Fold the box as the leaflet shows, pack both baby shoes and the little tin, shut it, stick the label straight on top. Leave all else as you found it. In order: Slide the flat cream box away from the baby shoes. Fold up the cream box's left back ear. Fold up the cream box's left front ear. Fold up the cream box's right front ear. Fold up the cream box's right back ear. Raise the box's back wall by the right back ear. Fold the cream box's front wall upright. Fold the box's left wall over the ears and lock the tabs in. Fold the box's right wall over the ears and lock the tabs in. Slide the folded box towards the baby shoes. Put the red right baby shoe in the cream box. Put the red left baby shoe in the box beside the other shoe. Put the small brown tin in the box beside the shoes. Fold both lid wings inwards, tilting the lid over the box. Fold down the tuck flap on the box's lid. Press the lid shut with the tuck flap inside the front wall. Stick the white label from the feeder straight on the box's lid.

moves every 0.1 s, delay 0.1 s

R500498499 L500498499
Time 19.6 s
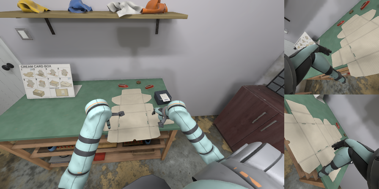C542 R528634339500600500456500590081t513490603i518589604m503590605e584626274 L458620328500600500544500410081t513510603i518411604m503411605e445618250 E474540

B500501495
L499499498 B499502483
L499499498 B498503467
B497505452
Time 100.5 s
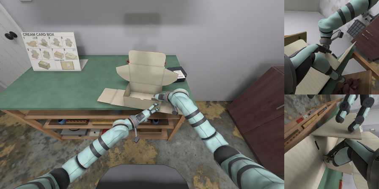C551 R530639351515582555404500526000t509530604i517541604m502541605e584618264 L518636321558569544445573459081t513510603i518411604m498396600e425627245 E501544

Lm500513505
Lm499512504
Lm499509503
Lt500501500m499506501
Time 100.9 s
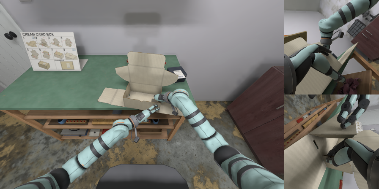C551 R530640350515582554404500526000t511530604i517540604m507540605e584618263 L518636321558569544445573459081t513510603i518411604m500411605e425627245 E501544

Rm498491495
Lm500501500
Lm500499500
Rt506518493i499493497m502492496 Lm500498500
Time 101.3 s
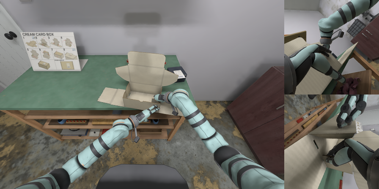C551 R530639350515582555404500526000t511530604i517540604m502540605e584618263 L518637321558569543445572458081t513511603i518411604m500415606e425627245 E501544

Lm501497500
R499499499501500500500 Lm501496500
R499499499502500500500m498490493 Lm501495500
R500499500502501500500 Lm502495499
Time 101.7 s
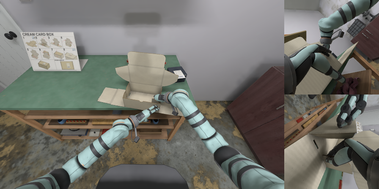C551 R530639350515582555403500526000t511530604i516540604m507540605e584618263 L518637321558569543445572458081t513511603i518411604m502414606e425627244 E501544

R500499500503501500500 Lm502494499
R500499500503500499500m500491495 Lm501494499
R499498500502500499500 Lm500494499
hold
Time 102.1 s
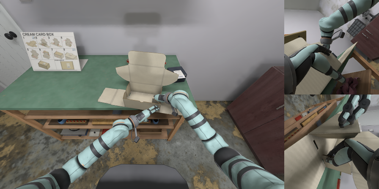C551 R531639351516580558404500527000t511530604i516540604m503540605e584619262 L518637321558569543445572458081t513511603i518411604m504412606e425627245 E501544

R500499499501500500500m502492495 Lm499495499
hold
hold
R501498499497498500500 L501499497501503499500m498495499
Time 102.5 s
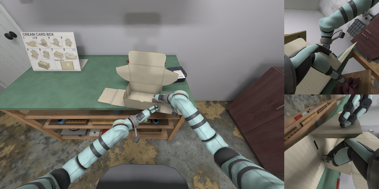C551 R530639351516579559404500527000t511530604i516541604m502540605e584619262 L518637321558569543445572458081t513511603i518411604m504410605e425627245 E501544

R502498499494496501500 L500499495502506497500
R502497500493495501500 L499500494503509495500
R503497500492494501500 L498501493504511494500m499497499
R504498500491494501500 L497504492503510494500
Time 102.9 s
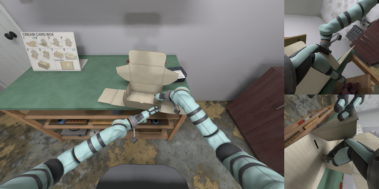C551 R531639351512585552402501520000t511530604i516541604m502540604e586616265 L518636319565564540445577467081t513511603i518411604m503408605e418622252 E501544

R504497500491494501500 L496507492503509494500m499499499
R504497500491494502500 L497507492503508494500m499499500
R504498501490494502500 L497506493502506496500m499500500
R504498501490494501500t505517494m502493496 L498504495501503498500
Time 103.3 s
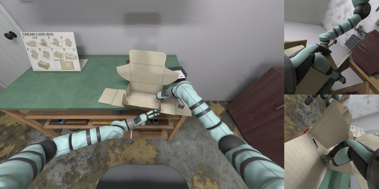C551 R533638351505591540401501511000t511530604i516541604m502540604e589611270 L518639315575556534449583477081t513511603i518411604m503408605e410611266 E501544

R504498500491494501500 Lm500501500
R504499500492494501500 L500499499
R503499500493495501500 Lm500502501
R502499500496497500500 L501498499m500502501
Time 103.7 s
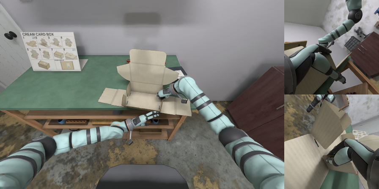C551 R534638351501596528400500501000t511530604i516541604m502540604e589606276 L517640315576555533449583478081t513511603i518411604m503409605e410609268 E501544

R501500499499497500500 L502499498500499500500
R501500499500497500500 L504499496500497500500e503507494
R501500498500496500500 L506498495500496500500e505511489
R501500498500495500500 L507499495500495500500m501500500
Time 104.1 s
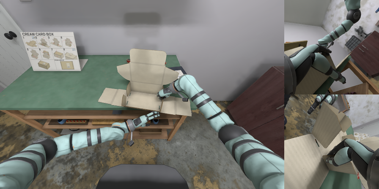C551 R534638351499596526400500496000t511530604i516541604m502539604e589604278 L519640314576555535450583477081t513511603i518411604m503411606e410611267 E501544

R500500498500495500500 L507499495500494500500
R500500497500495500500 L507498494500494500500
R500499497500495500500 L507498494500495500500
R499499497500495500500 L507499495500495500500m500499499
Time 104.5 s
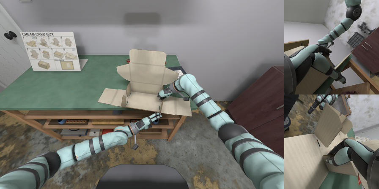C551 R534638350497597526401500487000t511530604i516541604m502539604e588604279 L521640312572555541452583472081t513511603i518411604m504411606e414619257 E501544

R499500498500496500500t503517494i501491496m502494497 L506499496500495500500
R500500498499497500500 L503498497500496500500m499499499
L502498498
R499499499500499500500i499493496m501494496
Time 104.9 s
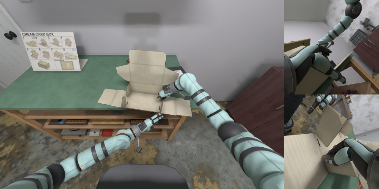C551 R534638350495597525402500482000t512529604i519541605m504539604e588603280 L524640311570556545454583469081t513511603i518411604m504411605e420625247 E501544

Lm500498500
Rt502518493i498494497m500493495
Rm499492495
R500500498
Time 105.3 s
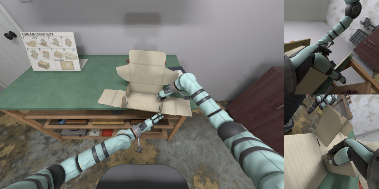C551 R534638350495597525402500481000t512530604i519542604m504539603e588602280 L524640311570556545454583469081t513511603i518411604m504410605e420625247 E501544

Rt502517494i499492496m501494497
Lm499499500
L499498498
hold
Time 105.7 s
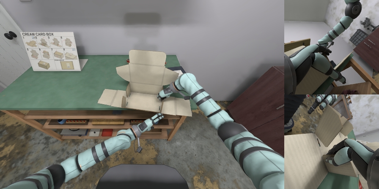C551 R534638350495597525402500481000t512530604i519542604m504539604e588603280 L524640311570556545454583469081t513511603i518411604m503410605e420625247 E501544

Ri498492497m500492496
hold
Lm500500501
Ri499491496m501494497
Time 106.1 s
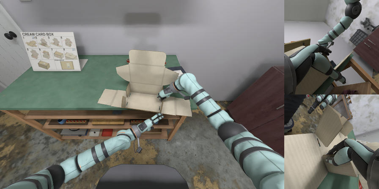C551 R534638350495597525402500481000t512530604i518542605m503539604e588603280 L523640310570556545454583469081t513511603i518411604m503410605e420625247 E501544

L497497497499501502500m500501500
L491495492498503505500
L484492487496506507500
L477489484494507510500
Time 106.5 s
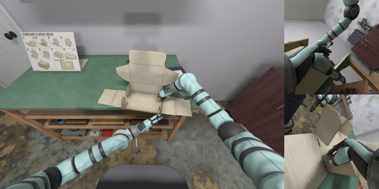C551 R534638350495597525402500481000t512530604i519542605m502539604e588603280 L521639308568560542448580469081t513511603i518411604m503411606e418625245 E501544

L469487486493505511500
L461487492493501510500
L455487499494497509500
L452486504495494508500
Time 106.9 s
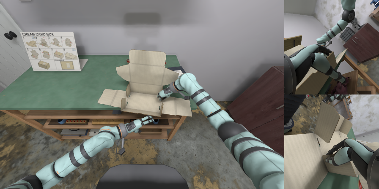C551 R534638350495597525402500481000t512530604i519542605m502539604e588603280 L505634303559574532435567464081t513511603i518411604m503411605e407621239 E501544

L450486506496492507500
L450487507496491507500
L451488510495490507500e477482489
L451490513494489508500e480482492
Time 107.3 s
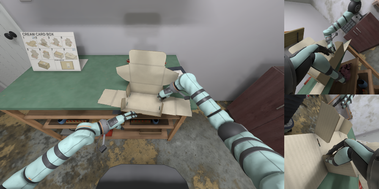C551 R534638350495597525402500481000t512530604i519542605m502539604e588603280 L483629306546582532433557452081t513511603i518411604m503411605e395614233 E501544

L453492517493488508500e483484498
L457495522492487508500e488487505
L462498526492486508500
L466499528491485508500
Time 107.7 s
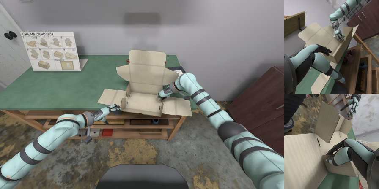C551 R534638350495597525402500481000t512530604i519542605m502539604e588603280 L463627315530591529438542434081t513511603i518411604m503411605e387606232 E501544

L470501530491485508500
R500500499t501517494 L474501532491486508500
L480501536490486507500
L486502540489487507500
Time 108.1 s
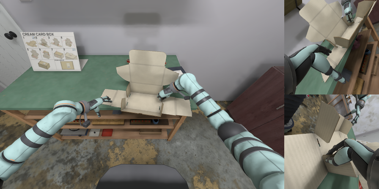C551 R534638350495597525402500481000t512530604i519542605m502538604e588603280 L449628328514597520450524417081t513511603i518411604m503411605e386603241 E501544

L493502543489487506500
L501502548488488506500
L506502551487488505500
L509502553487488505500
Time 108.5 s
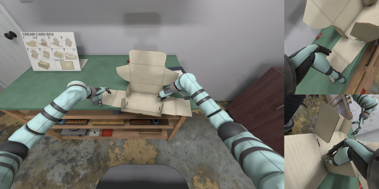C551 R534638350495597525402500481000t512530604i519542605m502538604e588603280 L446630348503600503466504406081t513511603i518411604m503411605e394600262 E501544

L510504550488489505500
L510507545490491505500
L507512532493493503500
L504518516497496502500
